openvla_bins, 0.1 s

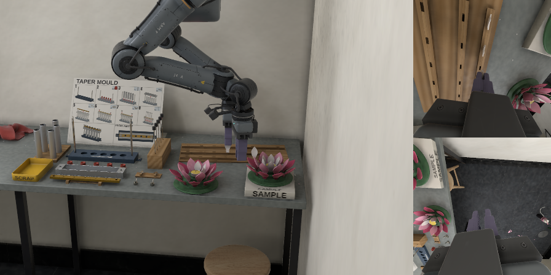R 107 56 1703, -1 93 35, 12 35 -93, 15. L 89 20 2256, -1 99 13, -2 13 -99, 4. Base. Camera 898, 1 -93 -36

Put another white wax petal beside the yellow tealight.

128 128 128 128 128 128 41 125 116 117 128 122 126 0 128 128 128
